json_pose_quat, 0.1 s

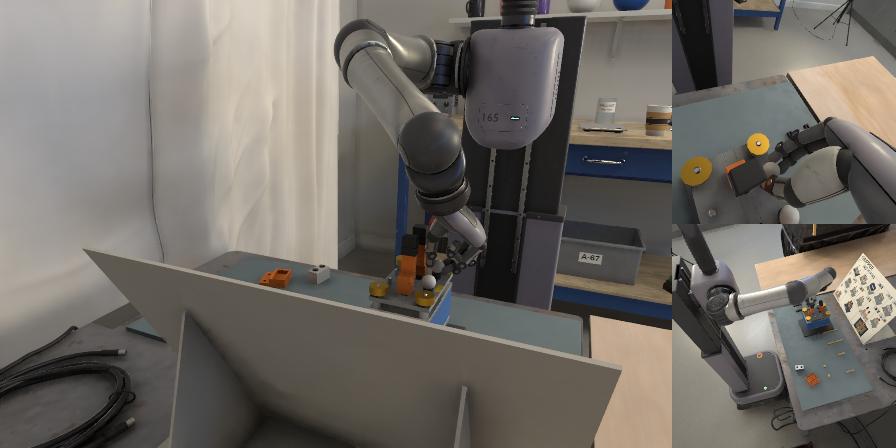R 467 -14 884, -17 -42 -89, -49 82 -29, 10, tips 12 26 104, 20 50 105, 5 48 106, -8 36 47. Base. Camera 1098 141 1146, -85 -43 -31, -45 89 0
{"arm": {"position": [0.467, -0.014, 0.884], "rotation": [0.134, 0.235, -0.944, 0.186], "gripper": 0.010, "thumb": [0.012, 0.026, 0.104], "index": [0.020, 0.050, 0.105], "middle": [0.005, 0.048, 0.106], "ring": [-0.008, 0.036, 0.047]}, "base": [0.000, 0.000, 0.000]}

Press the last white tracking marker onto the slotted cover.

{"arm": {"position": [0.467, -0.014, 0.881], "rotation": [0.134, 0.235, -0.945, 0.186], "gripper": 0.000, "thumb": [0.012, 0.036, 0.101], "index": [0.020, 0.046, 0.104], "middle": [0.005, 0.042, 0.102], "ring": [-0.008, 0.035, 0.048]}, "base": [0.000, 0.000, 0.001]}
